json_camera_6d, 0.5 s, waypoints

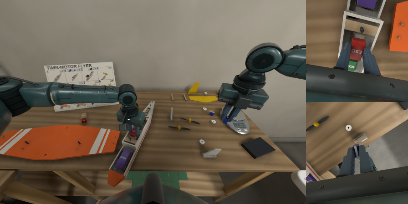R 272 56 387, 0 79 61, 91 24 -32, 11. L -91 138 498, 0 79 62, -95 -19 25, 25. Base. Head 0 38. Camera 494, 0 -79 -62
{"right": {"position": [0.272, 0.056, 0.387], "rotation": [0.405, -0.561, 0.723, 0.914, 0.244, -0.323], "gripper": 0.011}, "left": {"position": [-0.091, 0.138, 0.498], "rotation": [-0.316, 0.587, -0.745, -0.949, -0.195, 0.249], "gripper": 0.025}, "base": [0.000, 0.000, 0.000], "head": [0.000, 0.663]}

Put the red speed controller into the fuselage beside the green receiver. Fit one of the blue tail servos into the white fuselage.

{"right": {"position": [0.272, 0.056, 0.387], "rotation": [0.413, -0.565, 0.714, 0.910, 0.249, -0.330], "gripper": 0.009}, "left": {"position": [-0.090, 0.149, 0.507], "rotation": [-0.313, 0.588, -0.746, -0.950, -0.187, 0.251], "gripper": 0.022}, "base": [0.000, 0.000, 0.000], "head": [-0.003, 0.661]}
